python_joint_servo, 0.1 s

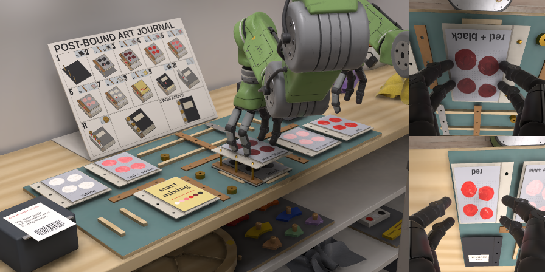R joints 25 -23 51 77 131 134 15, 397 -348 85, 0 0 -100, 0 100 0, 75, tips 18 -45 147, 18 45 147, -18 45 147, -18 -46 147. L joints -34 -18 53 67 44 -126 -11, 396 -14 70, 0 0 -100, 0 100 0, 67, tips 18 40 147, 18 -43 147, -18 -43 147, -18 43 147. Torso joints 770. Base. Camera -495 939 626, 69 -62 -38, -67 -74 -2
right.servo_j([0.444, -0.404, 0.897, 1.349, 2.281, 2.332, 0.267])
right.gripper.move(0.075)
right.move_thumb(0.018, -0.045, 0.147)
right.move_index(0.018, 0.045, 0.147)
right.move_middle(-0.018, 0.045, 0.147)
right.move_ring(-0.018, -0.046, 0.147)
left.servo_j([-0.593, -0.320, 0.923, 1.161, 0.775, -2.200, -0.199])
left.gripper.move(0.067)
left.move_thumb(0.018, 0.040, 0.147)
left.move_index(0.018, -0.043, 0.147)
left.move_middle(-0.018, -0.043, 0.147)
left.move_ring(-0.018, 0.043, 0.147)
torso.move(0.770)
base.move(0.000, 0.000, 0.000)

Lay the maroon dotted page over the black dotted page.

right.servo_j([0.443, -0.403, 0.897, 1.348, 2.281, 2.331, 0.267])
right.move_thumb(0.018, -0.046, 0.147)
right.move_index(0.018, 0.046, 0.147)
right.move_middle(-0.018, 0.046, 0.147)
left.servo_j([-0.591, -0.316, 0.907, 1.161, 0.761, -2.177, -0.213])
left.gripper.move(0.052)
left.move_thumb(0.018, 0.023, 0.144)
left.move_index(0.018, -0.015, 0.142)
left.move_middle(-0.018, -0.015, 0.142)
left.move_ring(-0.018, 0.015, 0.142)
